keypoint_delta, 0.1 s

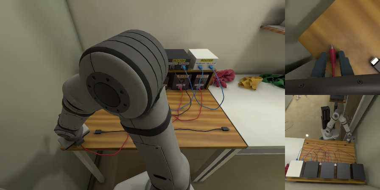R -324 561 296, -29 93 24, 63 0 77, 25. Base. Head -21 41. Camera 1359, 0 66 76, 100 0 0

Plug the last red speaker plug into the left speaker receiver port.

R500500499515501519485501482
